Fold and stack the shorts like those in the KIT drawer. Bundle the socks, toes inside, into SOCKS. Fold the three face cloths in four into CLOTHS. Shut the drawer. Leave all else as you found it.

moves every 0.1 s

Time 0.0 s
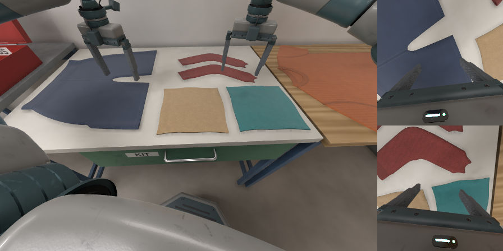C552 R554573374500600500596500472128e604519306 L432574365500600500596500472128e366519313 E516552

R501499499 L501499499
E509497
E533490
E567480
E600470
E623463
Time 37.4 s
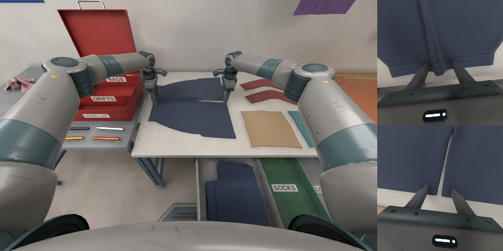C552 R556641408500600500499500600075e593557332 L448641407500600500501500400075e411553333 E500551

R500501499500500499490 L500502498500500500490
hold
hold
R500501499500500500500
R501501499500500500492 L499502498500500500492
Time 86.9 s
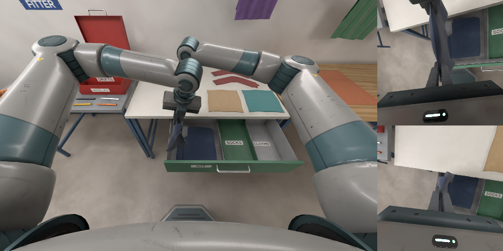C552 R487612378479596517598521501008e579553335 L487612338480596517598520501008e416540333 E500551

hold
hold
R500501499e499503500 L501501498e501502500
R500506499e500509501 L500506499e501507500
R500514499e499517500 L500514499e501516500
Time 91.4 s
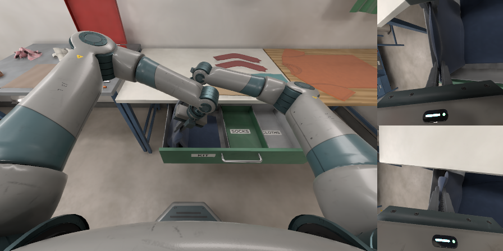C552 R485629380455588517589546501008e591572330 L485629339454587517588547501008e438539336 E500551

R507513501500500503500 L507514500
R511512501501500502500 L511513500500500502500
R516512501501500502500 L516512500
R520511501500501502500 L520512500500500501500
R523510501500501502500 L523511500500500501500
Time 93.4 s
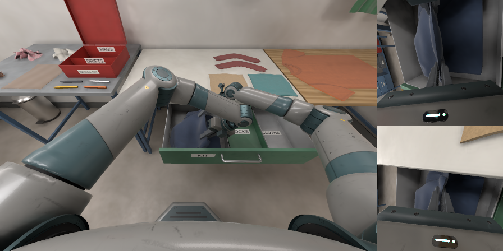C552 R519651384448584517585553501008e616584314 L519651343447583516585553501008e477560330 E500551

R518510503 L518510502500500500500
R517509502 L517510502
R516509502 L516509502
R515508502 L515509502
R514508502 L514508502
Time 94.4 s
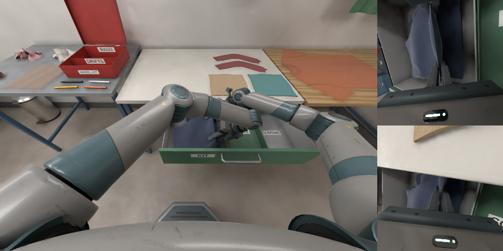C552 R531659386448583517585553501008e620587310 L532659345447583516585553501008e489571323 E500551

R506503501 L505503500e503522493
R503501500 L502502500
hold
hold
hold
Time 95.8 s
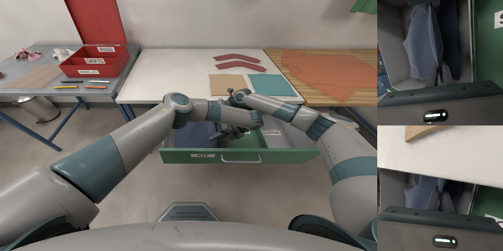C552 R533660386448583517585553501016e621588310 L533660346447583516585553501012e489576321 E500551

hold
R499498499
R499498499500500500512 L499499499501500500511
hold
hold
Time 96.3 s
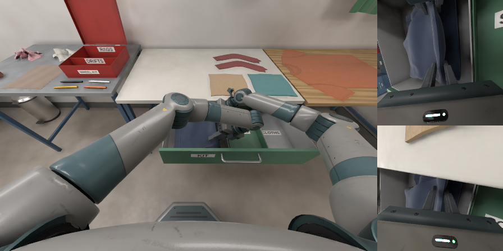C552 R533660386448583517585553501024e621588310 L533660346447583517585553501023e489576321 E500551

L499499499500500500500
R500499499500500500512 L499499499500500500512
hold
L500498499
R502497499501501497500 L502497499500500498500
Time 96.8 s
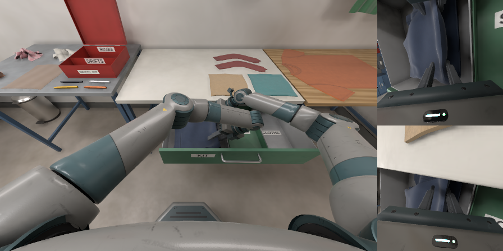C552 R533660386447583517585553501036e621588309 L533660346447583517585553501035e489576321 E500551

R504495499501501495503 L505495499500500495503
R508491499500500493500 L508492499500500493500
R511488499500500492500 L511488499500500492500
R513484499500500492500 L513485499500500492500
R514482498500500492500 L514481499500500492503
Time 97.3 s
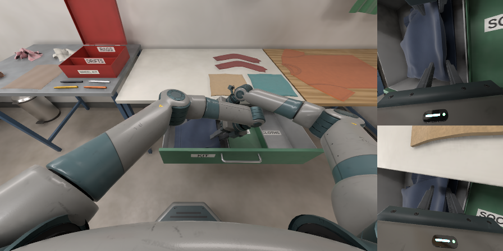C552 R537656386456588518589545501039e622584310 L538656346455588517589545501042e487574323 E500551

R512478498500500492500 L512479498500500492500
R510477497500500492505 L510476498500500492503
R507473498500500490500 L506474497500500490500
R504470496500500488503e494474513 L504470497500500488503
R502464496500500486500 L501464496500500486500
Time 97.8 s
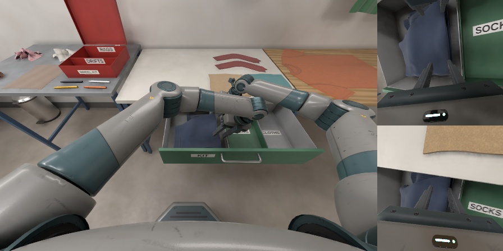C552 R541646386468593518594533501047e622576313 L541646345467593517594533501048e481569327 E500551

R500459495500500485500 L500459495500500486500
R500455495500500485500 L500455495500500486500
R500452495500500485500 L500453494500500486500
R500451495500500487500 L500452495500500487500e470477511
R499450495500500489503 L499451496500500489503
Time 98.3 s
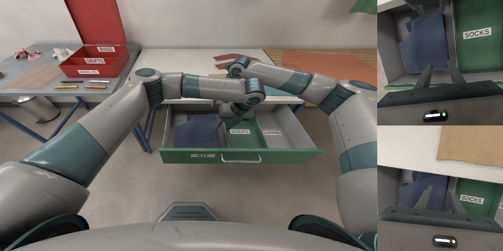C552 R541628384486597518599514500047e618563319 L542629343486598517599514501050e467561333 E500551

R499449495500500491500e486467512 L499450496500500491500
R499448496499500491500e486465511 L499448496499499492500
R499447496499500491500 L500447496500500492500
R499448497500500492500 L499449497500500492500
R499461497500500494500 L499461498
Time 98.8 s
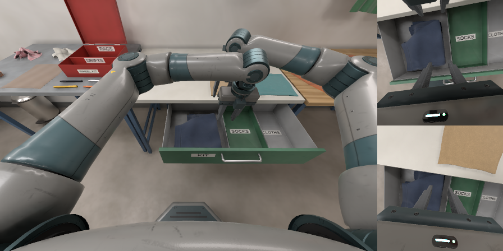C552 R541607383498598518600502500050e613548323 L542607342498598518600502501051e460550335 E500551

hold
hold
hold
hold
R499498499
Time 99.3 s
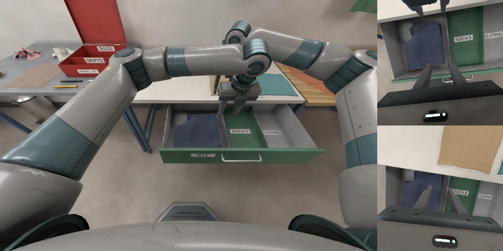C552 R541604382500598518600500500050e612545323 L542604342499598517600501501051e458548335 E500551

hold
hold
hold
R499499500
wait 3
R499498499e498499501 Le500499501
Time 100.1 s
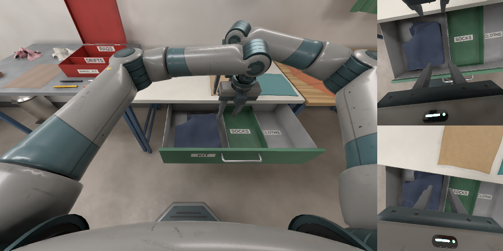C552 R541604383500598518600500500050e612545324 L542604342499598517600501501051e459548335 E500551

R499494499e498495501 L499494499e499495501
R499487499e498488501 L499487499e500488501
R499478499e498480501 L499478499e499481501
R499469498e498474501 L499469499e500473500
R499466498e498473501 L499467499e500472500
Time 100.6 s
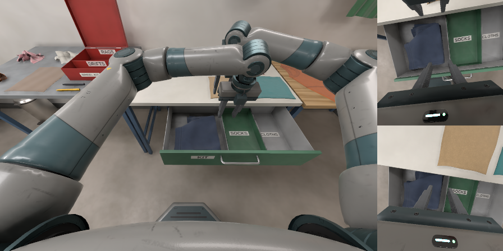C552 R541603382500598518600500500050e612546323 L542604342499598517600501501051e458549335 E500551

R499469499e498474501 L499469499e500473500
R499472499e498475501 L499472499e500475500
R499475499e498477501 L499475499e501477500
R499477499e498480501 L499478499e500479501
R499476499e498478501 L499476498e500478501
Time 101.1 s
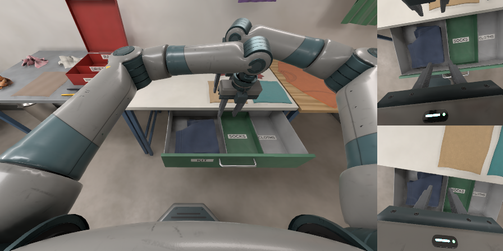C552 R541602382500598518600500500050e612545323 L542603342499598517600501501051e458548335 E500551

R499477499e498477501 L499477498e500477501
R499482499e499482501 L499482499e499482500
Re498489501 Le500491501
hold
hold
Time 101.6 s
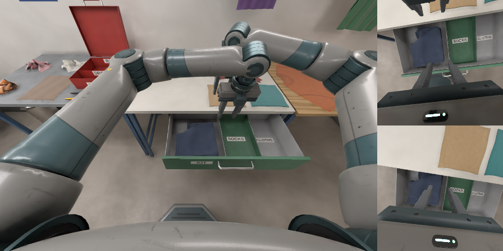C552 R541604383500598518600500500050e612545324 L542605342499598517600501501051e458548335 E500551

hold
hold
hold
R500499494501498499500 L482499501
R500500490501497499503 L464500505501501500503
R501501486501496499500 L449501508501502500500
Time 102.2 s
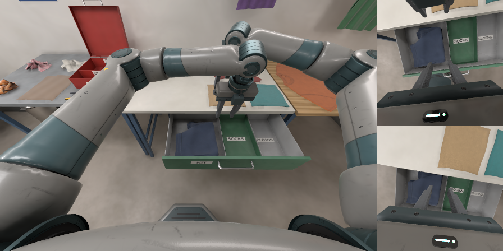C552 R541604381500598518600500502050e612545323 L538605343499598518600501501054e454548336 E500551

R500501484501496499506 L443501508501502500500
R500500484501495499500 L443500508501502500500
R501500484501495499500 L443500508501502501504e444500499
R501500484501495499500 L443500509501503501500
R501501484502496499503 L443501509501503501500
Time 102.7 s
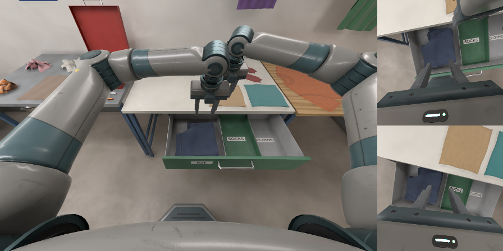C552 R542605376500598520600498508056e616545321 L516606347500598520600501497058e432550337 E500551

R500501484502496499500 L443501509502503501500
R501501484501496499500 L443501508502502501504
R501501484501495499500 L443500508502502501500
R501501484501495499504 L443500508501502501500
R501501484501495499500 L443501509501502501500
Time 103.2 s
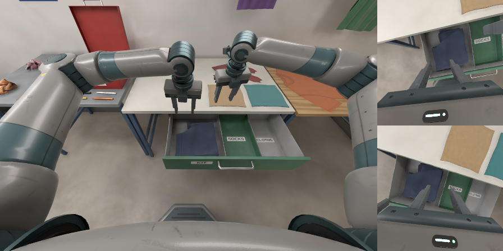C552 R543606370500597522599497515063e620546319 L493606351500598522600502494062e409551332 E500551

R501501484501495499500 L443501509501502501504
R501501484501495499500 L443501509501502501500
R501500485502495499504 L443500508502502501500e447500475
R501500485502496499500 L443500508502502501500
R501500484501496499500 L443501508502502501504
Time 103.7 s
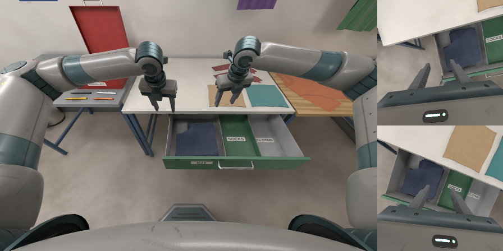C552 R544607364500597525598495521067e623547317 L471607354500597524600503491066e388552323 E500551

R502501484501496499500 L443501508501503501500
R502501485501496499500 L446501508
R501501489501497499500 L461500506501502500500
R501500493501498499503
hold
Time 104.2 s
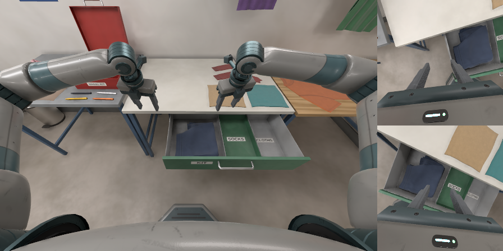C552 R544608359500597526596493526068e625547316 L452608358500597525599503488070e373553313 E500551

hold
L500499499
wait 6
L501499499
R501500499
L501499500
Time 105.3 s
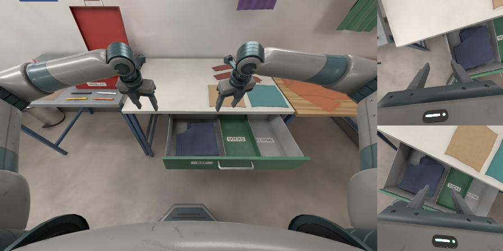C552 R544608359500596526596493526070e625547315 L452608358500597526599503488070e372553312 E500551

hold
hold
R500499499
hold
hold
B503497500
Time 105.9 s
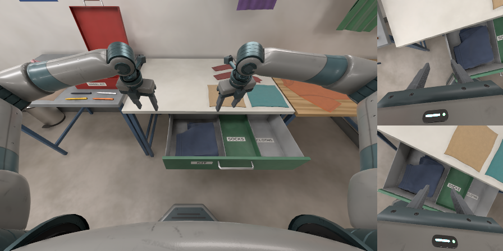C552 R545608359500596526596493526070e625547315 L452608358500597526599503488070e372553313 E500551

B507492500
B513486500
B519481500
B524476500
B529471500
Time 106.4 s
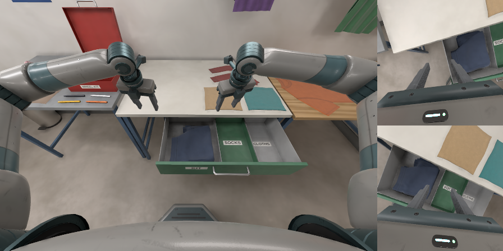C552 R545608359500596526596493526070e624547314 L452608358500597526599503488070e371553311 E500551

B533466500
B537461501
B541458501
B544455500
B546452500
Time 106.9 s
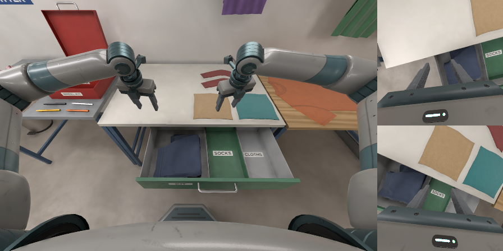C552 R545608359500596526596493526070e623547313 L452608358500597526599503488070e370553310 E500551

B548449500
B550448500
R501499499 B551448500
B551448501
B551448501
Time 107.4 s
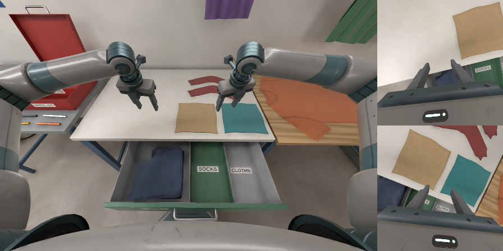C552 R544608359500597526596493526070e622547312 L452608358500597526599503488070e370553310 E500551

L500499498 B550449500
B548450500
B545452500
B543456500
B540460500
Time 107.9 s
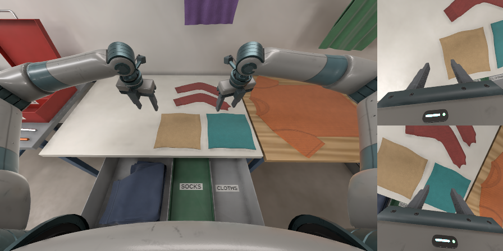C552 R544608359500596526596493526070e622547313 L452608358500597526599503488070e370553310 E500551

B536463501
B531467501
B527472500
R499498498500500500500 B522477500
B517483500
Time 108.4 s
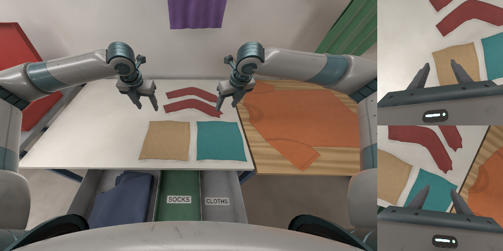C552 R544608359500597526596493526070e624547314 L452608357500597525599503488070e371553311 E500551

B511489500
B506494500
hold
hold
hold
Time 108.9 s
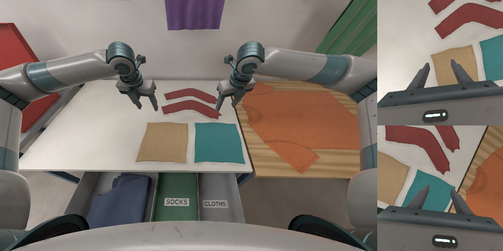C552 R545608359500597526596493526070e625547315 L452608358500597526599503488070e372553313 E500551

hold
hold
hold
hold
R500499502500501500497 L501499502
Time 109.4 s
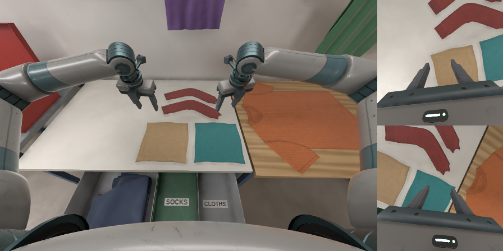C552 R544608359500597526596493526070e625547315 L452608358500597526599503488070e372553312 E500551

R498501518501504500500 L504501521501498500500
R496504537501507501500 L509504544502496500497
R495507551501510501500 L512507560502494500500
R495508557502511501500 L513508567503494500500
R495509556502512501500 L512508566504494500500
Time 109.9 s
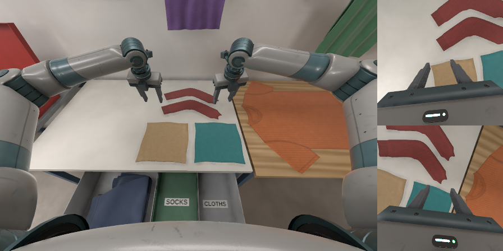C552 R543610373501596526598494517067e619549319 L455610374499596526600503493067e380555318 E500551

R495509554503512500496e470505518 L512508563504494500497e535504521
R495510551503512501500e468505518 L511509560504493500500e536504520
R495510549503512501500 L511510558504493500500e537503519
R496511547503512501500 L511511555505493500500
R496512545503512501500 L510512553505494500497
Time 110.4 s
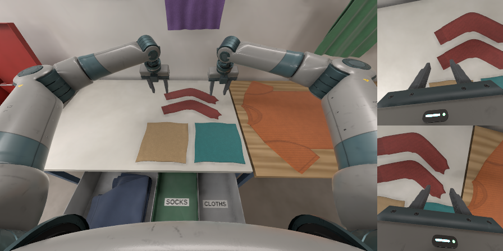C552 R541614394505596528600495500063e607551326 L460614398497595530600503502064e395556326 E500551

R496513542503512500500 L509513549504494500500
R497514539503512500496 L509514547504494500500
R496515536503512501500 L508515543504493500500
R497515534503512501500 L508515540504493500497
R497516532503512501500 L507515536504493500500
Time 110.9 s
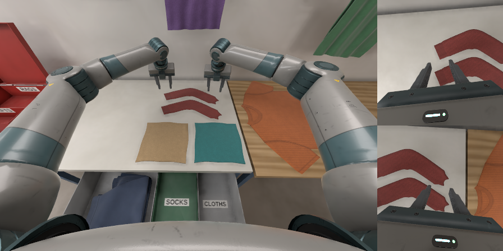C552 R540621411509595529598496481059e595555331 L464621419494594533599503512058e410559332 E500551

R498516529502512501497 L506515534504494500500
R498517525502512501500 L505516530504494500500
R498517523503512501500 L505517527504494500497
R498517519503512500500e468509507 L504518523504493500500
R498518516503512500497 L503518520504493500500
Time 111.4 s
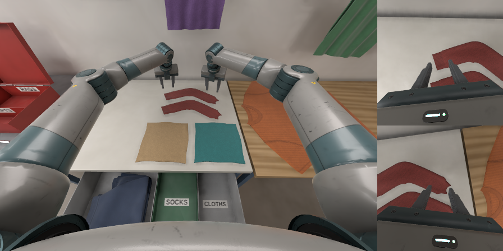C552 R539629421513595529594498465053e583559334 L466629431491593536598502521055e424563334 E500551

R499518513502512500500 L503518517504493500500
R499519510502511501500 L502518513504494500497
R500519507502512501500 L501519509504494500500
R500519504503511501500 L500519505504494500500
R500520502502508500500 L500520502e515510500
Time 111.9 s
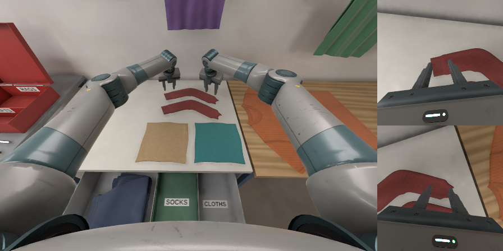C552 R538637425517594529587500450053e575563335 L466637436487591540596500530052e432567335 E500551

R500522500 L501521500
R501523499 L500523499
R500524498 L500524498
R500518498 L500517498
hold
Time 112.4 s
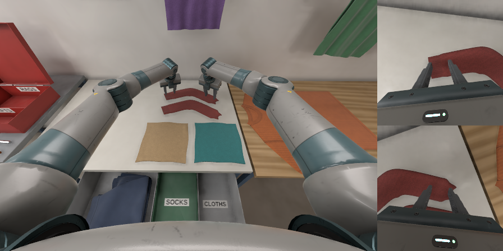C552 R539646426518594529586500448053e572569334 L466646436487591540595500531052e435571334 E500551

L500502498
hold
hold
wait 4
L499498497
hold
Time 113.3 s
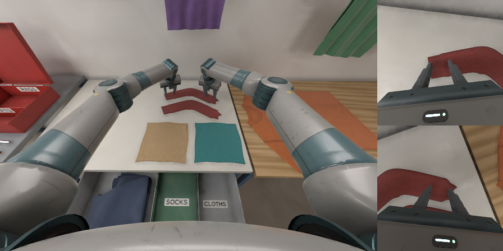C552 R539646426518594529586500449053e572569334 L467646436487591540595500531052e435572334 E500551

hold
hold
R500502499 L500501498
R500505499 L500504498
R500507498 L500507498
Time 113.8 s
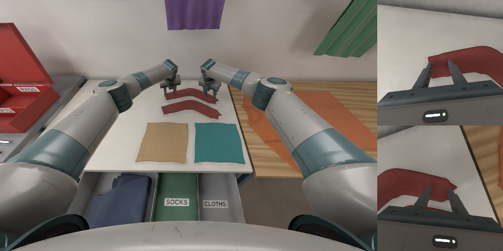C552 R538647426518594529586500449053e571570334 L466647436487591540595500531052e435572334 E500551

R500508498 L500508498
R500508498 L500508498
R500507499 L500507498
R500505499 L500505498
R500502499500500500497
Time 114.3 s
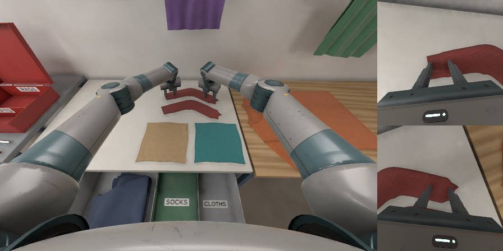C552 R538650426518594529586500449052e570572334 L466650436487591540595500531052e436574334 E500551

hold
hold
hold
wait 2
R498501499500500500494 L502500499500500500493
R496501501500500500490 L505500500500500500490
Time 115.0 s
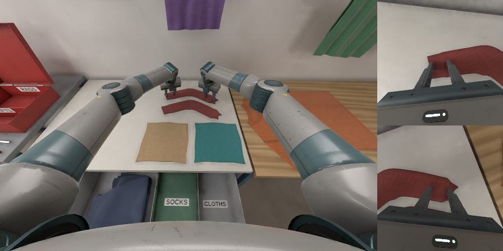C552 R538651426518594529586500448040e570572334 L467650436487590541595500530042e436574334 E500551

R494501502500500500490 L507500501500500500493
R494500502500500500490 L507500501500500500490
R493500502 L507500500
R494500502500500500494 L506500500500500500493
R494501502 L506500500
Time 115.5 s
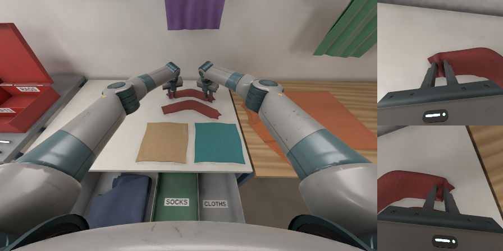C552 R536650428518594529586500448024e566572334 L469650437487590540595500530025e441574334 E500551

R495501501500500500493 L505500500500500500493
R496501500 L505500499
R497500500500500500494 L504500499500500500493
R497500500
L502500498
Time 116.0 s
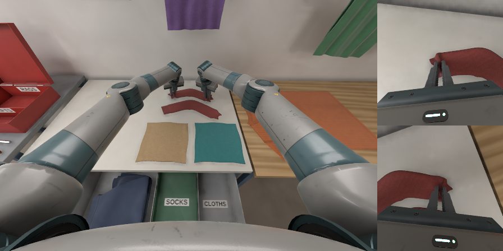C552 R534651429518594529586500448011e562572335 L471650438487591540595500531011e444574334 E500551

R498501499
L501500498
hold
R500500498500500500496 L500500498500500500496
hold
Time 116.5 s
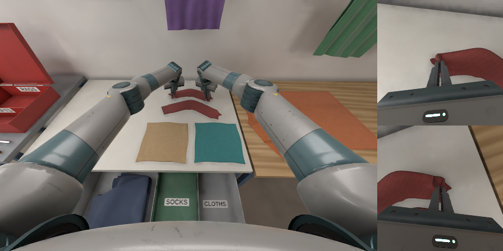C552 R534651429518594529586500448006e562572335 L471650438487590540595500531005e445574334 E500551

R499500498 L500500498
hold
hold
hold
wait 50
R500493497 L500493496
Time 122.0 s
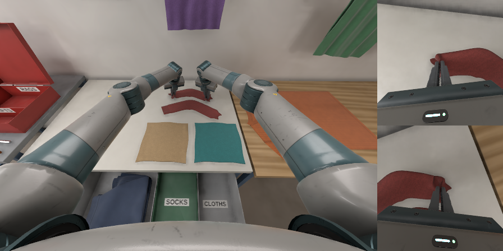C552 R534650429518594529586500448006e561572335 L472650438487591540595500531005e446574334 E500551

R500486496 L500485496
R501480495e507487502 L499479494
R500477494e507486502 L499476493500500499495
R501477492 L499477491
R500479490 L500480490
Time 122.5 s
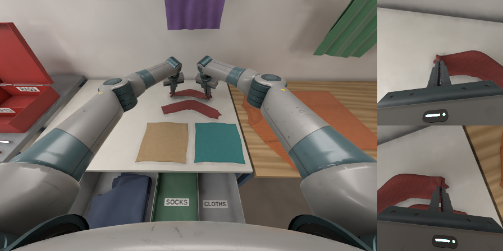C552 R534643427518594530586500448006e566567335 L472643436487591540595500531004e439571334 E500551

R500482489 L499482489
R501484487 L500483487e486491501
R501485483 L499484483
R501485478 L500485478
R501485474 L499487473
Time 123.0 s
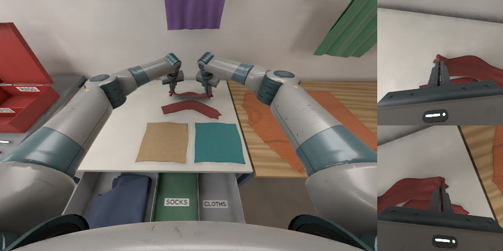C552 R534638422518594530586500448006e574564335 L472637431487590541595500531004e430567334 E500551

R501487470 L499487470
R501488467 L499488467
R501489464 L499489464
R502490461e526496494 L499490461e473497495
R501492460e524497494 L499492460
